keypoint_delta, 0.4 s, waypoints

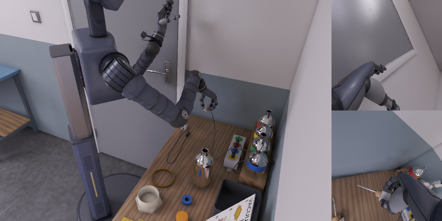R 236 815 1214, -6 99 -11, 97 9 23, 27, tips 16 27 124, 22 68 125, 4 70 125, -12 62 121, -28 64 110. L 38 293 1315, 77 -64 -4, 34 47 -82, 96, tips 15 12 123, 21 -106 124, 4 -106 125, -13 -107 122, -28 -104 102. Base. Camera 987, 0 57 82, 100 0 0

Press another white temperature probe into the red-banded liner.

R513432508595486442560472450t504537483i499476491m501487495r500500500l500500500 L500500500 B500500500
